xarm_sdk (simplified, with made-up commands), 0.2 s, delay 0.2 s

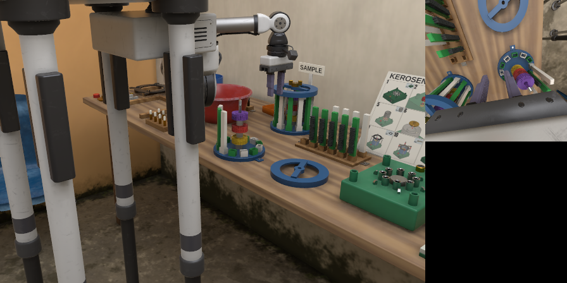R 672 118 222, 0 -1 -100, -100 0 0, 34. Base. Camera -345 -803 558, 59 73 -35, 78 -63 0
arm.set_servo_cartesian([672.4, 118.0, 221.8, 179.8, -0.3, -90.2])
arm.set_gripper_position(261)
base.move(0.0, 0.0, 0.0)

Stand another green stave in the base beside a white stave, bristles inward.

arm.set_servo_cartesian([757.0, 74.8, 209.9, 179.7, -0.4, -90.2])
